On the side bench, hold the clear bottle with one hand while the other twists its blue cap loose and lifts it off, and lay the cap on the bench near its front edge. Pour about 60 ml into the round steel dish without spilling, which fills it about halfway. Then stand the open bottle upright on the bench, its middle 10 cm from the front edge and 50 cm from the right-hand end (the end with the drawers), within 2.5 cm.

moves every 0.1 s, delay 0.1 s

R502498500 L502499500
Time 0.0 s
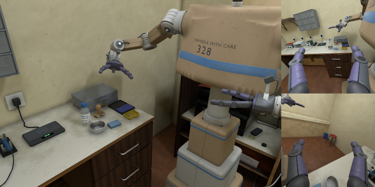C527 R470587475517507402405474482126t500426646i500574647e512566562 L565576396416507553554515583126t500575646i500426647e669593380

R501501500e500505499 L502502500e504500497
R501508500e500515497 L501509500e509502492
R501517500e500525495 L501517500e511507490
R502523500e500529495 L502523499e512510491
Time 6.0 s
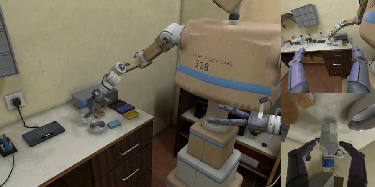C527 R424644482435571471541500409065t500459646i500540647e504591550 L565592396416507553554515583126t500575646i500426647e677599372

Ri500495500
Rt500505500i500495500
Rt500505500i500495500
Rt500505500i500495500
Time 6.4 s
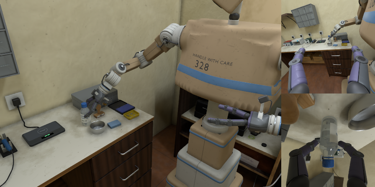C527 R424644482435571471541500409054t500465646i500535647e504591550 L565592396416507553554515583126t500575646i500426647e677599372

Rt500505500i500495500
Rt500505500i500495500
Rt500505500i500499500
Rt500504499i500493498
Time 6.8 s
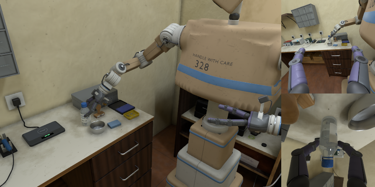C527 R424644482435571471541500409046t500470646i500532647e504591550 L565592396416507553554515583126t500575646i500426647e677599372

Rt500513496i500477493
Rt500522492i500464486
Rt500525491i500461484
Rt500526491
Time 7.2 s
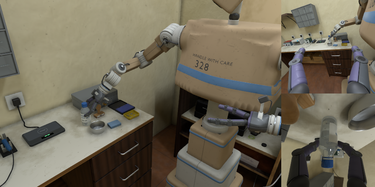C527 R424644482435571471541500409041t500471645i500529646e504591550 L565592396416507553554515583126t500575646i500426647e677599372

hold
hold
R502496500 L500501500497500502500
R502493500 L499504500492500505500t500495500i500506500
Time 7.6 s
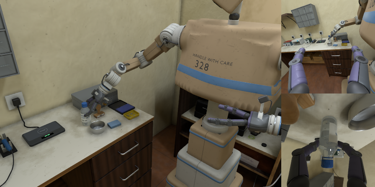C527 R424644482435571471541500409041t500471645i500529646e504591550 L565592396416507553554516583126t500575646i500426647e677600372

R503487501 L497508499485500509500t500488500i500512500
R504481501 L495512499480500512500t500488500i500512500
R509477499500499500500 L493516499474499515500t500490500i500511500
R514475494500497500500e492486506 L492519498468499517500t500493500i500511500
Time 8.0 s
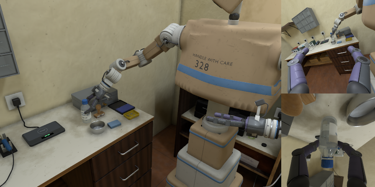C527 R426637482435571471541500409041t500471645i500529646e503588552 L562598395414508551548547574105t500561646i500439647e675602374

R521476486500495499500 L492521498465500518500t500495500i500511500
R528480478499492499500 L491522498463500519500t500495500i500511500
R533485468499489498500 L490522498463500519500t500494500i500504500
R537491461499487498500 L491521498464500518500t500493500i500504500
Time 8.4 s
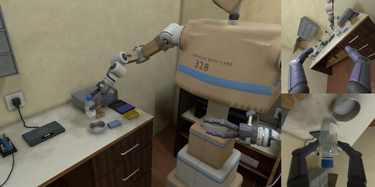C527 R437630473440571464551499414041t500471645i500529646e499584552 L558607394412509546529588538086t500554646i500451647e673605378

R539493457498485498500 L491521497463500517500t500497500i500501500
R540495456498485498500 L491521498463500516500t500493500i500518498
R541496455498484499500 L491522498462500516500t500499500i500502500
R540498456497485500500 L491521498463501515500t500497500
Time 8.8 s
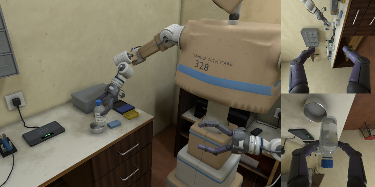C527 R454628455450571451568496426041t500471645i500529646e493587545 L553617393409511541506599487070t500548646i500461646e670608380

R541502457495485501500 L491522499462501515500
R542506458494485503500 L490521498461501515500
R541511460493485505500 L490521498462501514500
R542516460492485506500 L488523498462501513500
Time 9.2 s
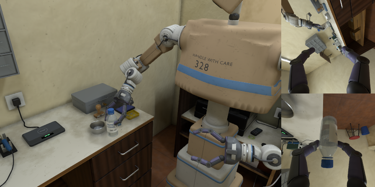C527 R471631437460565436582494443041t500471645i500529646e504602537 L548626392407512536486576437076t500547646i500454647e667610381

R540519463491487507500 L486524499465501512500
R540520464490488508500 L482525500466500511500
R538520465490489509500e558519481 L480525500468500510500
R538520465490489509500e545512480 L478526500469500509500
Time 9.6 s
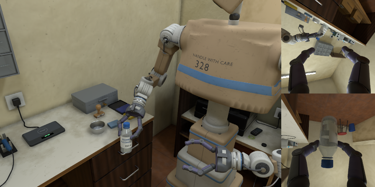C527 R488639420468552421592497460041t500471645i500529646e531615529 L541637391406513530476534409076t500547646i500454647e660613383

R539521465490489510500 L476527501469501508500
R538520466490490510500 L476527501469501507500
R534518470492491508500 L476527501470500506500
R528515475493493506500 L477527501471500506500
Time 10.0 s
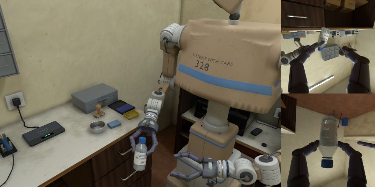C527 R504647405474537411596504474041t500471645i500529646e541617521 L530649391404515525473489404076t500547646i500454647e648615383

R520510483495495505500 L480523501474500505500
R513506490497497503500 L483518501478500504500
R507502496498498501500 L489512501485500503500
L493507501491500502500
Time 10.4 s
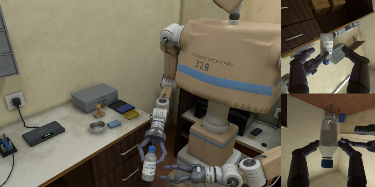C527 R510650400477531408597507479041t500471645i500529646e542618518 L523658391403515521475458413076t500547646i500454647e639616384

L497504501495500500500
hold
hold
hold
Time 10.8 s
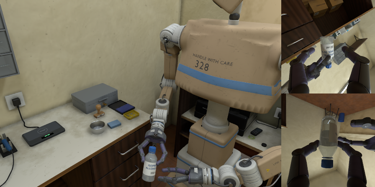C527 R510650400478531408597507479041t500471645i500529646e542618518 L522659391403516520475454415076t500547646i500454647e638616384

hold
hold
R500499501 L501497501
hold
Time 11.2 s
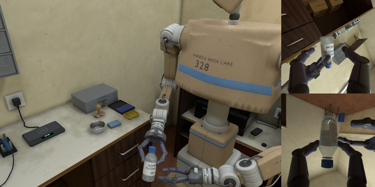C527 R510651400478531408597507479041t500471645i500529646e542618518 L522659391403516520475454415076t500547646i500454647e638616384

hold
hold
L496500502t500497500i500505500
L491501503
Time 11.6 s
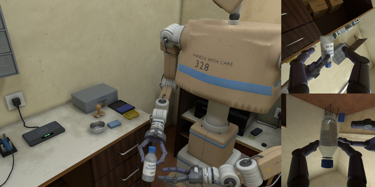C527 R509651400478531408597507479041t500471645i500529646e542618518 L522659391403516520475454415075t500546646i500455647e637616384

L483501505500500499500t500497500
L478502507500500498500t500497500
L477502506i500505499
L480503505500499499500t500491499i500514498
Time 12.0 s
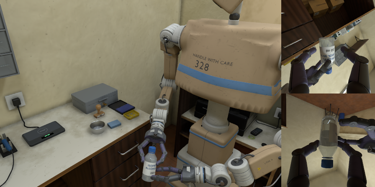C527 R509651400478531408597507479041t500471645i500529646e542618518 L513660393404517520474455415066t500542646i500460647e628616385

R501499500 L487502504t500499500i500499500
L493500502t500501500
Rt500526490i500463486 Li500492501
L500498501
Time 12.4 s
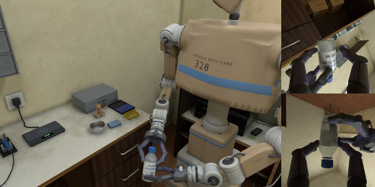C527 R509651400478531408597507479041t500471645i500529646e542618518 L509661394404518519475455414064t500541646i500460647e623615387

Lt500495500i500505500
Li500505500
Lt500495500i500505500
Lt500495500i500505500
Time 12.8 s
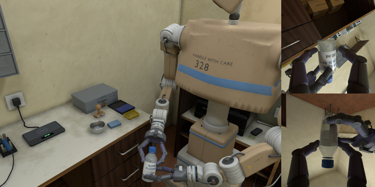C527 R509651400478531408597507479041t500472645i500529646e542618518 L509661394404518519475455414056t500536646i500463647e623615387

Lt500495500i500505500
Lt500495500i500505500
Lt500495500i500505500
Lt500494500i500500499
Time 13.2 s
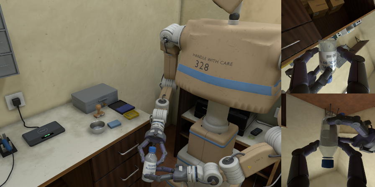C527 R509651400478531408597507479041t500472645i500529646e542618518 L509661394404518519474455414047t500531646i500467647e623615387

Lt500492498i500512497
Lt500477492i500536487
Lt500464482i500554471
Lt500460479i500557465
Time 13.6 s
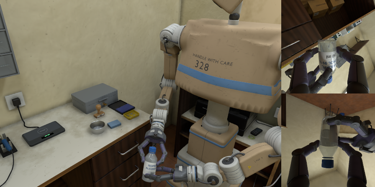C527 R510651400478531408598507479041t500472645i500530646e542618518 L509661394404518519474455414042t500528646i500469646e623615387

L501499500t500460478i500558464
Lt500461479
hold
hold
